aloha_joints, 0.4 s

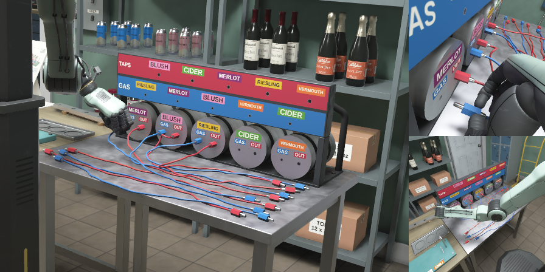R joints -42 35 55 -42 -100 136, 636 277 46, 38 -1 -92, -1 -100 0, 3, tips 22 39 128, 25 69 131, 8 52 85, -13 49 76. Torso joints 705. Base. Camera -859 -987 558, 82 51 -25, 54 -84 7
[-0.726, 0.608, 0.963, -0.726, -1.751, 2.373, 0.02, 0.022, 0.039, 0.128, 0.025, 0.069, 0.131, 0.008, 0.052, 0.085, -0.013, 0.049, 0.076, 0.705, 0.000, 0.000, 0.000]

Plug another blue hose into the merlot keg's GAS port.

[-0.711, 0.667, 0.860, -0.716, -1.726, 2.412, 0.00, 0.022, 0.042, 0.128, 0.025, 0.065, 0.129, 0.008, 0.052, 0.085, -0.013, 0.049, 0.076, 0.705, 0.000, 0.000, 0.000]
